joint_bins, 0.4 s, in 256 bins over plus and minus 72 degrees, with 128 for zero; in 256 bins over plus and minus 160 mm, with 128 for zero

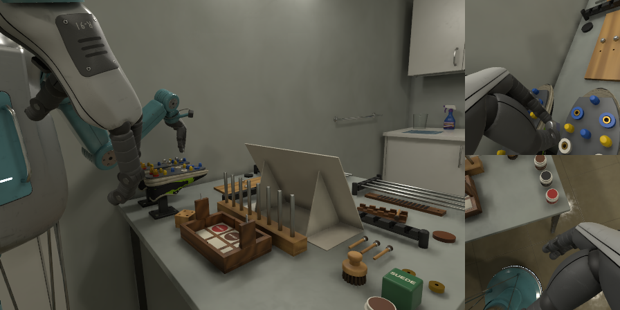R joints 84 18 -69 84 -84 95 -114, 413 -8 378, -72 23 -65, 69 19 -69, 96, tips 15 -12 123, 21 106 124, 4 106 125. L joints -16 28 78 109 1 -101 39, 49 715 252, -1 2 -100, 34 -94 -2, 4, tips 16 -32 124, 16 -58 125, 7 -45 63. Torso joints 433. Base. Camera 660 -194 416, -38 90 -18, 92 38 -4

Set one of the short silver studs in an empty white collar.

128 129 128 128 128 128 128 255 128 128 128 128 128 128 128 128 128 128 128 128 129 128 127 128 0 128 128 128 128 128 128 128 128 128 128 128 130 128
